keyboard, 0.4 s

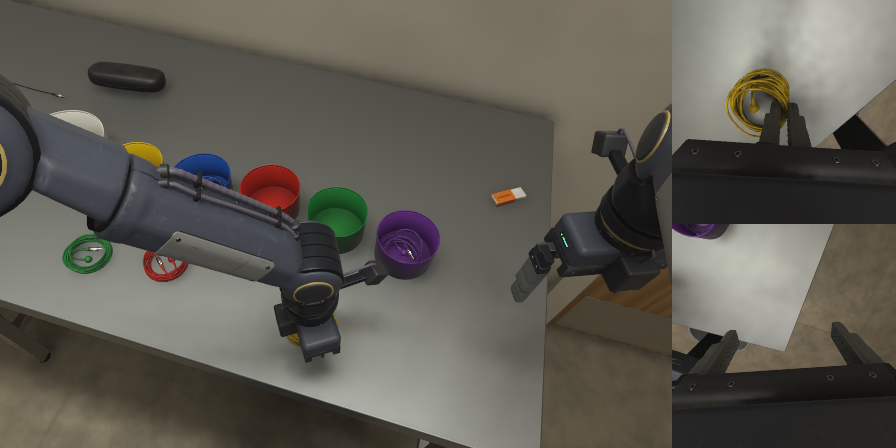R 287 477 242, 0 100 0, 99 0 11, 109. L -10 666 243, 1 100 -2, 30 -3 -95, 8. Camera 679, 3 83 56, 100 -4 0

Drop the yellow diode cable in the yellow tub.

L> r3 x3
